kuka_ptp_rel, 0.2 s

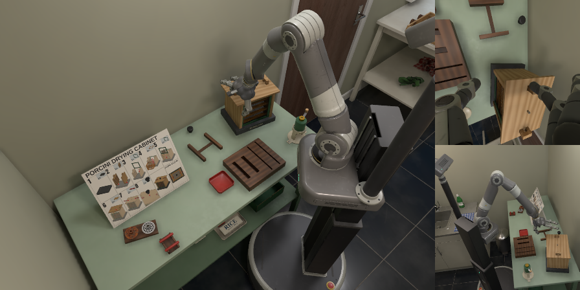R joints 26 26 -23 124 37 16 -32, 431 -392 273, 24 -27 -93, 54 -76 37, 103, tips 0 -69 176, 30 125 156, 0 57 178, -30 124 157. Torso joints 981. Base. Camera 372 781 1357, 9 -63 -77, -99 -13 -1

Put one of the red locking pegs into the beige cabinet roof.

PTP_REL {A1 -6.97, A2 -1.65, A3 -2.01, A4 2.82, A5 -1.03, A6 -0.10, A7 5.10}
GRIP(85.2)
SET_thumb({thumb_x 0.0, thumb_y 5.3, thumb_z -0.5})
SET_middle({middle_x 0.0, middle_y -7.6, middle_z -0.1})
